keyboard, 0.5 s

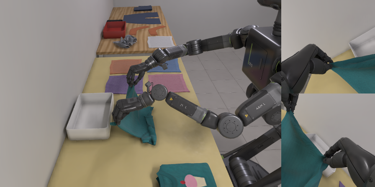R -65 637 1112, -42 88 -20, -80 -47 -38, 0, tips 15 38 126, 21 53 126, 6 53 127, -13 47 121, -28 49 109. L -118 636 806, -46 89 -7, 87 47 14, 0, tips 14 -42 125, 23 -54 127, 3 -48 125, -13 -47 122, -27 -49 109. Base. Camera 823, -1 53 85, 100 3 0

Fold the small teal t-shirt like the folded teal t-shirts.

R> d30 f32 w2 i1 l2 L> d30 f34 l1
